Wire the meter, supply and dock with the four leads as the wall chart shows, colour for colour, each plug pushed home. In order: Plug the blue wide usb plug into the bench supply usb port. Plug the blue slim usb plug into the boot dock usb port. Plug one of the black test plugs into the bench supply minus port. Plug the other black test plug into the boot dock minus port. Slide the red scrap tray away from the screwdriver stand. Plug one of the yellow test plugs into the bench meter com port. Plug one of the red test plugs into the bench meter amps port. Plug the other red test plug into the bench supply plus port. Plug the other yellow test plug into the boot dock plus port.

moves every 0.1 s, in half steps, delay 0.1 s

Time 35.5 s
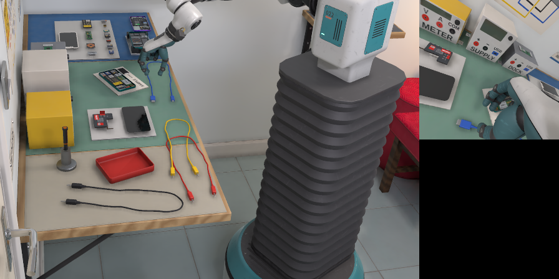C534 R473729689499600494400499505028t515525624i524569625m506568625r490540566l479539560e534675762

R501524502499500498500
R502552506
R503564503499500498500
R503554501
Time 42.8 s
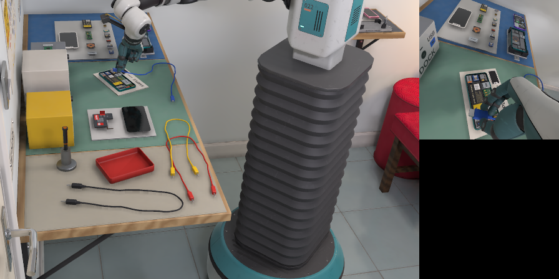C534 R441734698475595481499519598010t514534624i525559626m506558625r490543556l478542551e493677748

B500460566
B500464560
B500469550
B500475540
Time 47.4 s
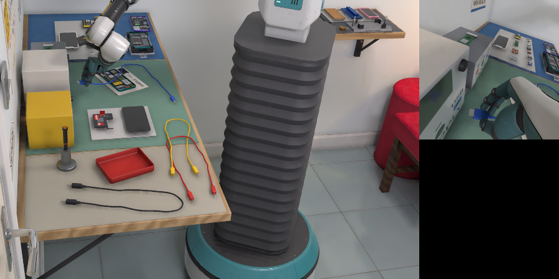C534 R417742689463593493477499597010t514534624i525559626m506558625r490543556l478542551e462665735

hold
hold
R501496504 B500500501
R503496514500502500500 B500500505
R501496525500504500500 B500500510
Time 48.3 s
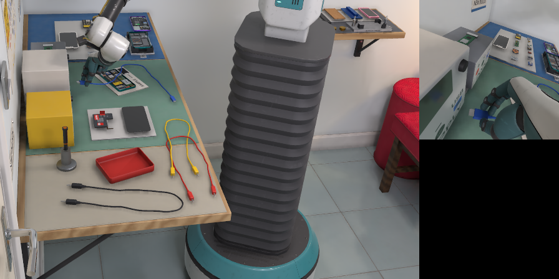C534 R417742689463593492476499597010t514534624i525559626m506558625r490543556l478542551e458655730

R502496510
hold
hold
hold
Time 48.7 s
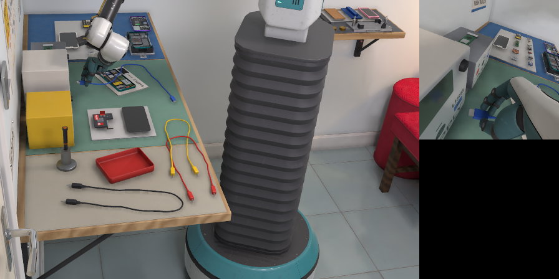C534 R417742689463593492477499597010t515534624i525559626m506558625r490543556l478542551e457653728

hold
R493496498504510494500
R485496499508520487500
R483498495510526481500
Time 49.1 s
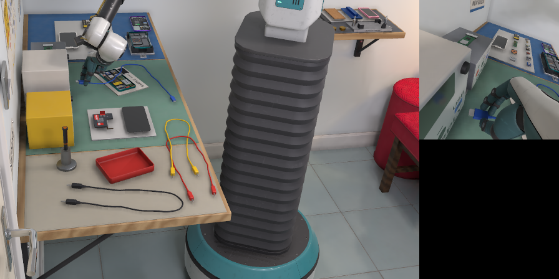C534 R416742689465594495481498598010t514534624i525559626m506558625r490543556l478542551e458655729

R485496493510526481500
R486494490511526483500
R488494490511524483500
R493496492507516489500
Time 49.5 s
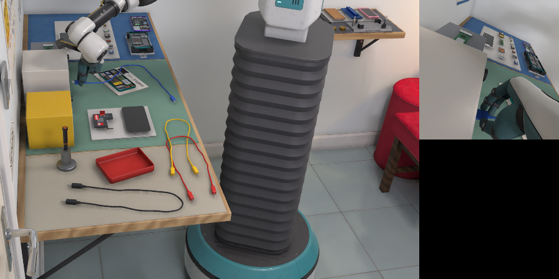C534 R412742688478597508498492600010t514534624i525559626m506558625r490543556l478542551e461670724

R496496495
R496496501
R496496501
R497496499
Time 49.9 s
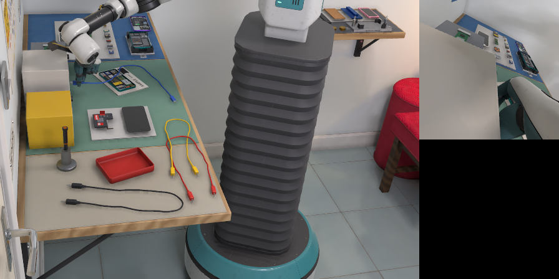C534 R411742687482598511503490599010t514534624i525559626m506558625r490543556l478542551e462674719

R497496497
R495496498
R493496498
R492496496
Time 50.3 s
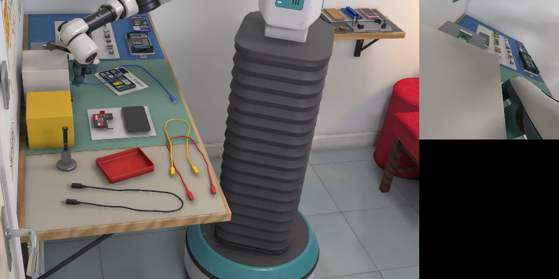C534 R410742687482598510503490599010t514534624i525559626m506558624r490543556l478542551e463675718

R494496494
R494494494
hold
hold
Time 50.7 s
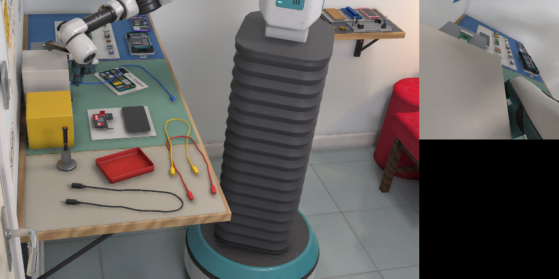C534 R409742687482598511503490599009t513535624i525559626m506559625r490543556l478542551e463676717

hold
R495496493t504515495i498489496m499493497
R492494490t504516495i497488496
R490494489m500492497
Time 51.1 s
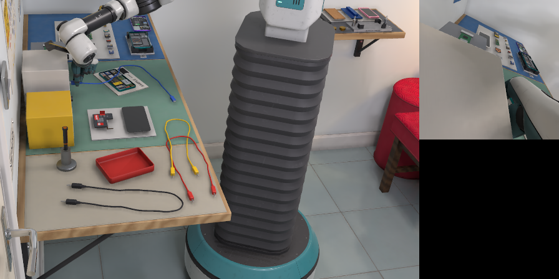C534 R409742687483598511503489599009t512536624i525559626m506559625r490543556l478542551e463676716

R487494488t505515495
R485494488
R481494488
R478492487
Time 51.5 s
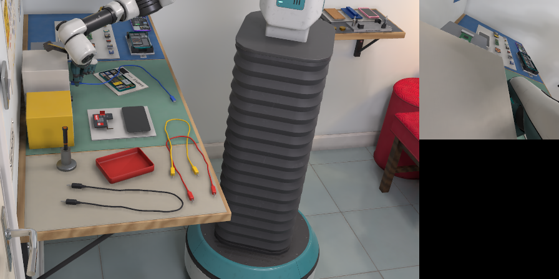C534 R409742686484598511503489599009t512537623i524561627m506560625r490543556l478542551e463677715

R478492485
hold
hold
hold
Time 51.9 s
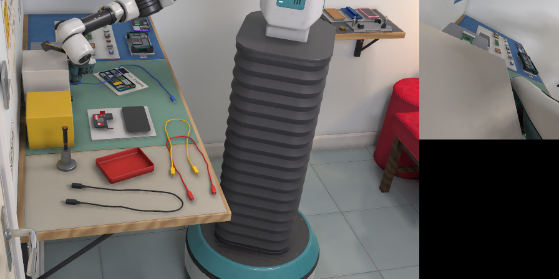C534 R408741686484598512504489599006t512542622i524562627m505564627r490543556l478542551e463677713

hold
hold
R491498486
R495498487
R501498491
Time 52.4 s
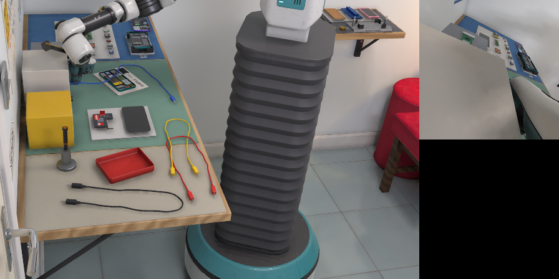C534 R408741686483598512504489599004t513545621i524562627m505565627r490543556l478542551e463677712

R504498494
R508498497t503505498i498486495m500488494
R509494501t502502500i499490497m500491496r500500501l500500501
R507494502t502503499i499492497
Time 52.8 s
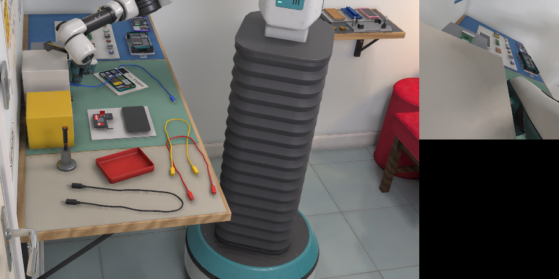C534 R409741686482598511503490599000t514544621i524557626m506555623r490543556l478542551e463676715

Rt502505498i498492497
Rt502507497m500499499
Rt502508497i498493497m500498499
Rt501508497i499493498m500497499r500500499
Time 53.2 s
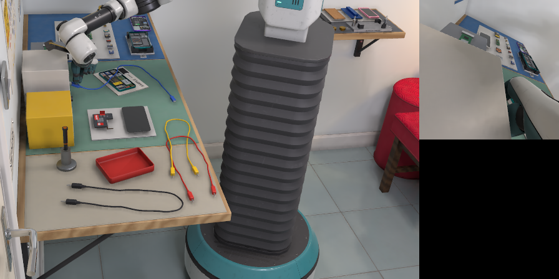C534 R409741686482598510502490599000t515544621i523553624m506554623r490543557l478542552e462675717

Ri499494498l501500499
Rt500495503i501499501m500500503r500497509l501497508
R503496503t500496504i501498501m500500503
Rt500498503m500498502
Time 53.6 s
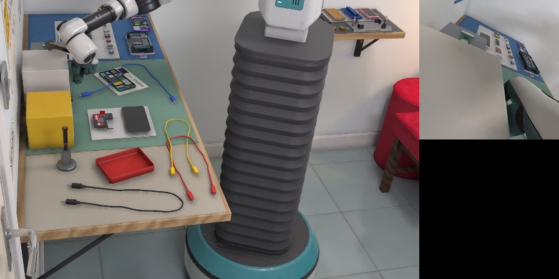C534 R409741686482598510503490599000t515541624i524552626m506553625r490540563l479539557e463675717

R503496501t500502501i500498500m500497500
Rt501507497i499496498m500496498l500501500
Rt501512495i498494497m500494497r500501498l501501498
Rt501513494i498493497m500493496r500500497
R504496501t501508498i499496499m500496499r500500498
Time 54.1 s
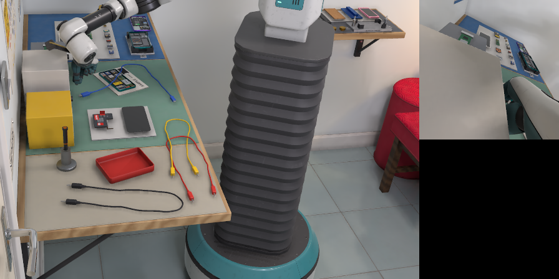C534 R409741686482598510502490599000t515543624i524550625m506551625r490540564l479539558e463675717

R514496503497492499500t501502499i499501500m500501499
R524496506497484497500t500491500i500510501m500510500r500500501l500500501
R527496509494466494500t500483500i499512499m500517500r500500502l500500502
R522498509490452491500t500483501i501516501m500516501r500500502
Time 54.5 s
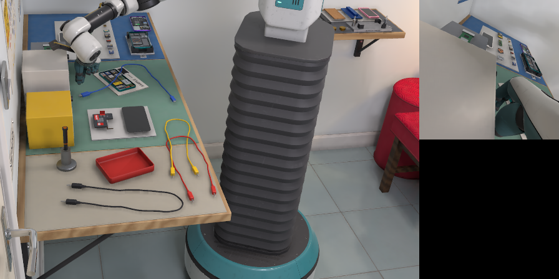C534 R412741687482598508495491600001t515540624i524555626m507556624r490540564l479539558e462673720

R517502507491442486500i500511500r500500502
R513506502495442485500
R515514499497452486500
R517520500497466491500
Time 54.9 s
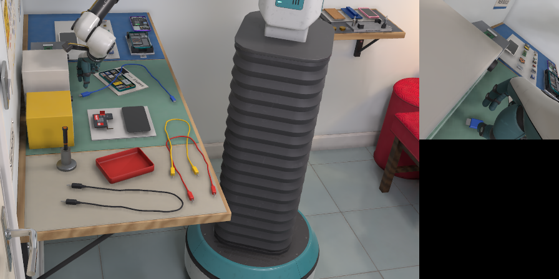C534 R415743688490599497457498590028t515525625i524568625m507569625r490540566l479540559e458656728

R513516500498482494500
hold
R504498501
hold
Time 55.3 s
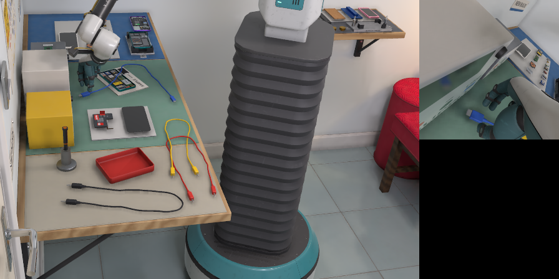C534 R417746688494600495447501585029t515525625i524568625m507569625r490540566l479540559e457651728

hold
R501496496
R500496489500498500500 B499500497
R501496480 B497501494
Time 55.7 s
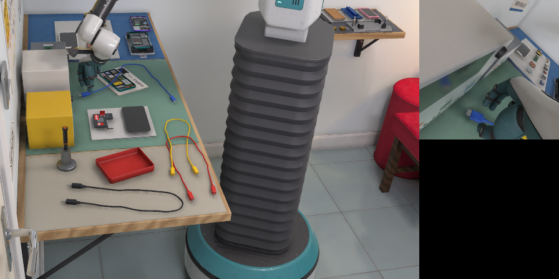C534 R417746687494600495447501585029t515525625i524568625m507569625r490540566l479540559e457651728

R502496471500496500500 B496501490
R502496463498496501500 B495501488
R501496455498494501500 B495501485
R499498449500494500500 B494502484
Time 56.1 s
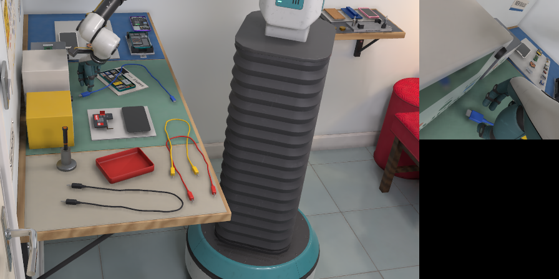C534 R417746688494600495448502585029t515525625i524568625m507569625r490540566l479540559e460660733

R499498445501492502500 B493502483
R501498444501492502500 B493502483
R500496447501492502500 B494502483
R499496451500494500500 B494502485
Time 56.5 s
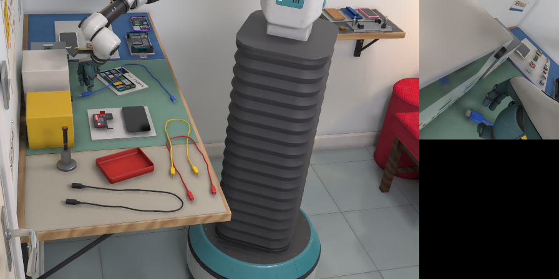C534 R417746688494600495447501585029t515525625i524568625m507569625r490540566l479540559e466672737

R499496456500494500500 B495502487
R500498466 B496501489
R500498477 B497501492
R502498487498498501500 B498500496
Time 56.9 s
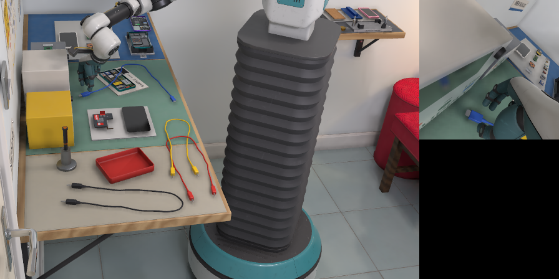C534 R417746688495600495448501585029t515525625i524568625m507569625r490540566l479540559e471679737

hold
hold
hold
R502500499
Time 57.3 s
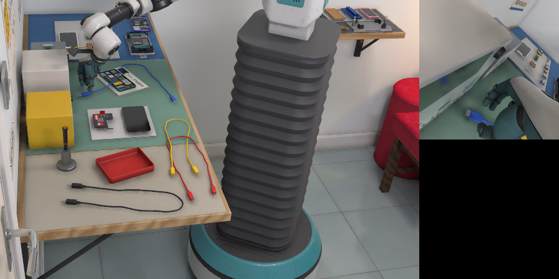C534 R417746688494600494447502585029t515525625i524568625m507569625r490540566l479540559e471680737

R502504499
R502518499502500499500
R502530499
R504530499
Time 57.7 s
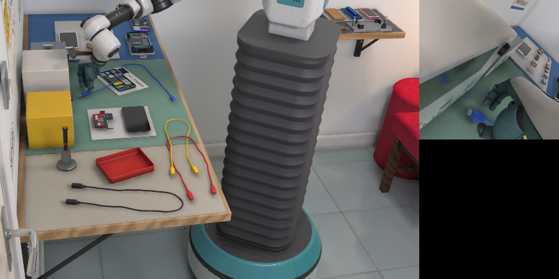C534 R417749688495600495447501585029t515525625i524568625m507569625r490540566l479540559e472681737

R502520499
hold
hold
hold
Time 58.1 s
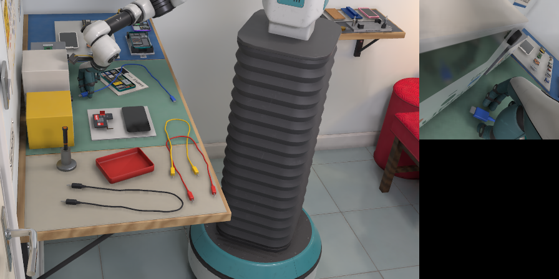C534 R417752688495600496447501585028t515525625i524568625m507568625r490540566l479540559e474684735

Rt500506500i500495500m500496501
hold
Rt500506500i500495500
R503502497t500505500i500495500m500495500
Rt500505500i500495500m500495500
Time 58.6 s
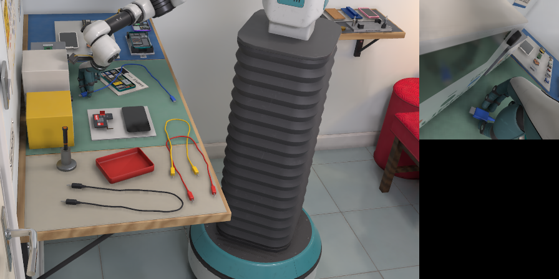C534 R417752688495600496447501585019t515530625i524564625m507566625r490540566l479540559e474684735

Rt500505500i500494500m500495500
Rt500500499i500499500m500496501
Rm500498500
Rt500507498i499496498r500500499
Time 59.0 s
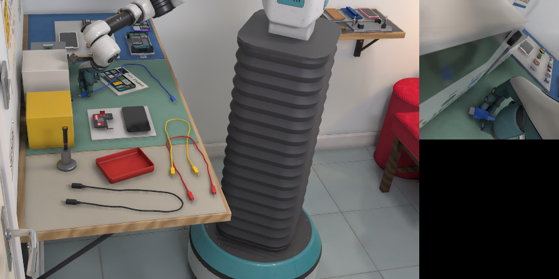C534 R417752688494600496447501585013t515532625i524560626m507561625r490540566l479540559e474684735

Rt501512497i499493498m499498499r500500497l500500498
Rt501515496i499492498m499496498
Rr500500497l501500497
Rt502512497r500500497
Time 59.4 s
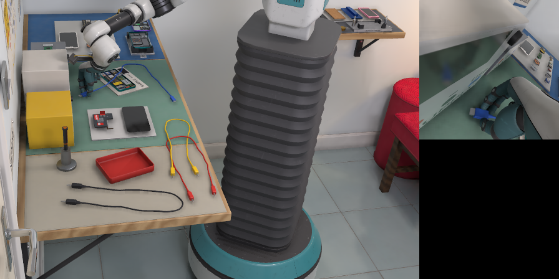C534 R417752688495600496447501585011t514534624i524560626m506560625r490540564l479540558e474684735

R504502499l501501498
Rr500500497l500500498
hold
R504494499498502501500t502512496r500501497l500500498
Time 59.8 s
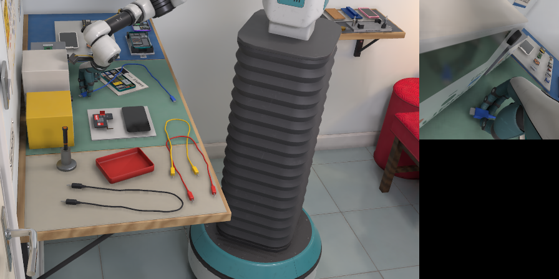C534 R417752688494600495447501585010t514535624i525560626m506560625r490540560l479540555e474684735

R506480498498504501500
R504450501495512504500r500501498l500501498
R502416506490524508500
R500392513486538514500r500501498l500501498
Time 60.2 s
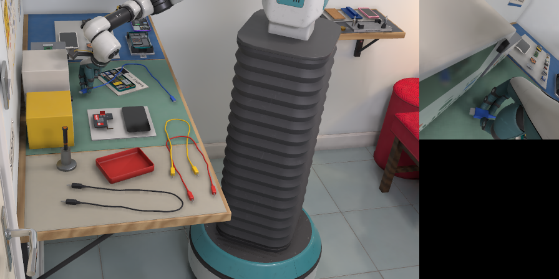C534 R417746688492599493452502588010t514535624i525561626m506560625r490541558l479541553e472682736

R500386519486546516500
R498382524488550519500
R493386528490546520500r499502499l500501499
R492402526493536515500
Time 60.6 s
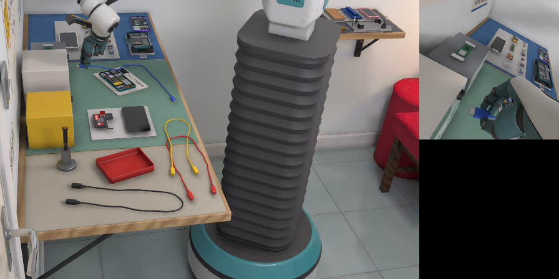C534 R416724692477597489481507598010t514535624i525561626m506560625r490542556l478541551e466666741

R494428519497522510500
R498456511499510504500
R500480506
hold
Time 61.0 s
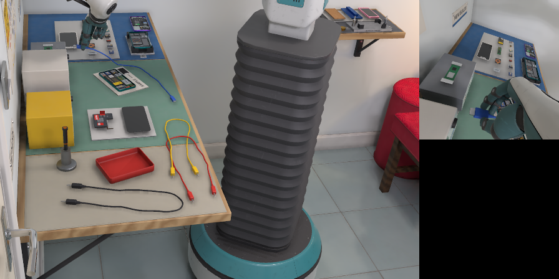C534 R414712695469595490494508599010t514535624i525561626m506560625r490543556l478542551e463652744

hold
hold
R489494498494502494500
R476492498489504487500
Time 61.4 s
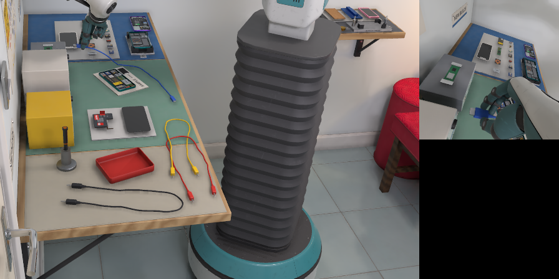C534 R414712695470595490494508599010t514535624i525561626m506560625r490543556l478542551e463650744

R463488496488504483500
R458488496487504481500
R453488494488504483500
R453490494488504483500
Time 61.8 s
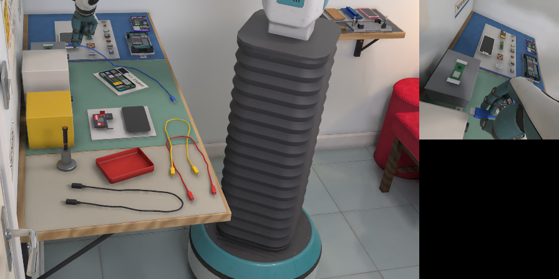C534 R406710695481597482498518598010t514535624i525561626m506560625r490543556l478542551e463654742

R457494492488504483500
R463500492488504485500
R476508492492502490500
R488514491
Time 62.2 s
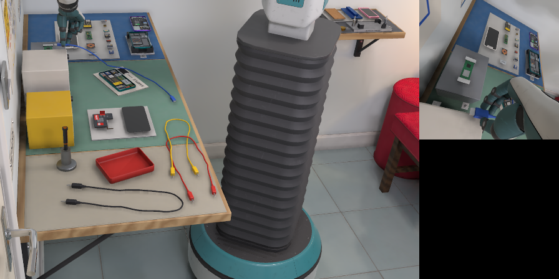C534 R398710693492596474504526597010t514535624i525561626m506560625r490543556l478542551e462661732

R496512495
R499506498
hold
hold
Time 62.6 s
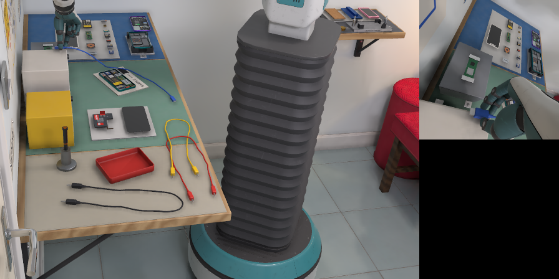C534 R397712692493596474504526596010t514535624i525560626m506560624r490543556l478542551e463662728

R501506497
R503510497t502510497m500497499
Rt502509498i498494498m500498500
Rt502509498l501500501
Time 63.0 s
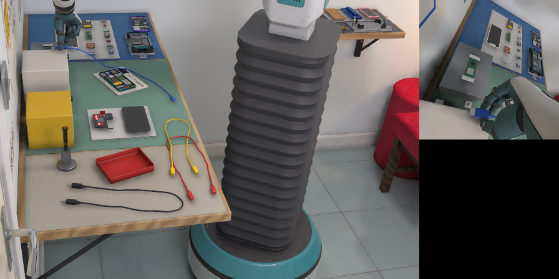C534 R397713692492596474504526596010t514534624i524559626m506560624r490543556l478542551e463663728

Rt502509498r500500501l501499501
Rt502509498m500499500
R503506497r500499501l500499501
Rt502509498r500499501
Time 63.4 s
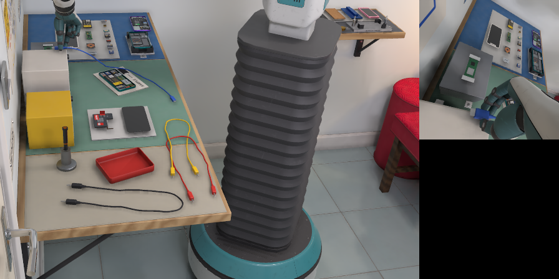C534 R397713692492596474504526596011t514533625i524559626m506559624r490543557l478541551e463663728

R502508495i500496499
Rr500500501l501500501
Rt502508498
hold
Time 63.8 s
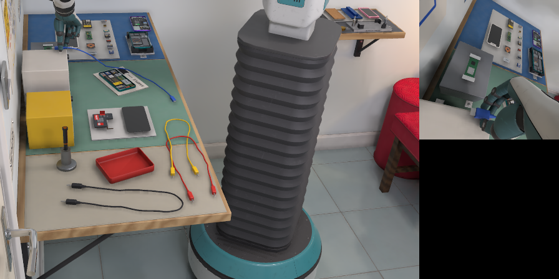C534 R397713692492596474504526596011t514533625i524559626m506560624r490542558l478541553e463663727

hold
R502502499t503513496i498492498m500496499r500500501l500500501
R502498499t504521492i497488496m500493497
Rt504526490i497486495m500491496r500500499l500500499
Rm500491496r500501498
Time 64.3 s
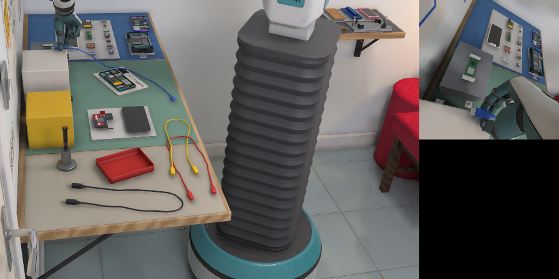C534 R396713692493596474504526596010t514535624i524559626m506559624r490542559l478541554e463663728

Rl500501498
Rr500501498
hold
R509496501501500502500
R517490505
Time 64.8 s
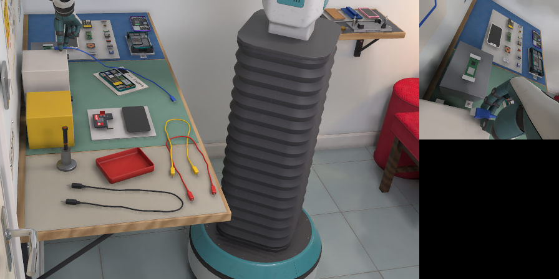C534 R396713692493596474504526596009t513535624i524559626m507559624r490543556l478542551e463663728

R529488509501498504500
R540486511504498505500
R552490513505496509500
R555496512505494509500
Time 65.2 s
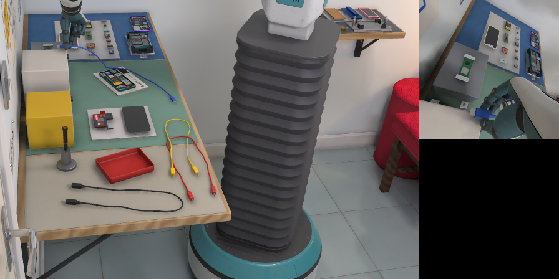C534 R402712693490597476502524597009t513535624i524559626m507560625r490543556l478542551e463661735

R558508509505492509500
R556522503508492510500
R550538497509492512500
R535550492509490514500
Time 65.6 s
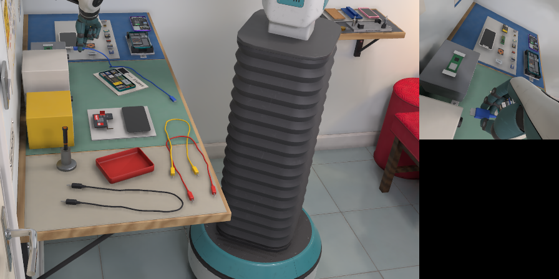C534 R413715695483597480495519598009t513535624i524559626m507560625r490543556l478542551e463649744

R521558488509488514500
R513562483512488515500
R508560482512488517500
R507556483511490517500
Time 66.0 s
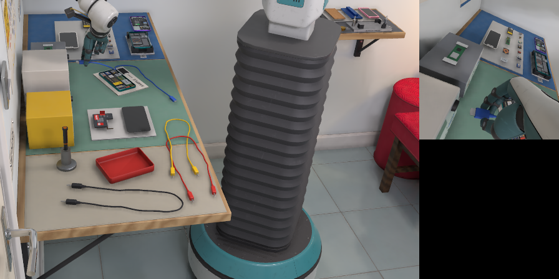C534 R416728692475596485486512598009t513535624i524559626m507560625r490543556l478542551e465660744

R505550485510490516500
R507546485509492514500
R506540487508492510500
R505536490505494509500
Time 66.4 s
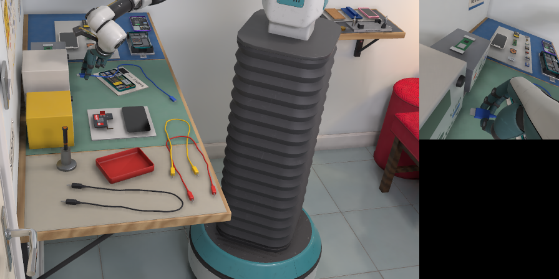C534 R417738690467594490479503598009t513535624i524559626m507560625r490543556l478542551e470675740

R502524493
R503510497
Rt503519493i498489496m499493497l500500499
Rt503518494
